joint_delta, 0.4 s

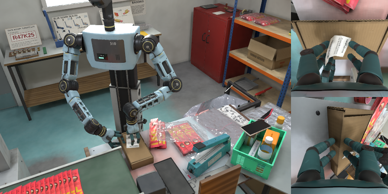R joints 29 9 -70 60 82 -53 -100, 339 86 52, -25 63 -73, -49 57 66, 20, tips 18 -18 131, 19 18 131, -19 17 131, -19 -18 131. L joints 7 35 -44 106 30 -86 -102, 339 171 94, -1 0 -100, 84 54 -1, 42, tips 19 29 131, 19 -29 132, -19 -38 132, -19 30 131. Torso joints 803. Base. Camera 1362 506 1114, -81 -19 -56, -20 98 -5

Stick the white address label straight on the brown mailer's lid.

R500499499498498502499485t500500500i500493498m500500500r500500500 L509506506488506505487501t500500500i500499500m500506499r500499500
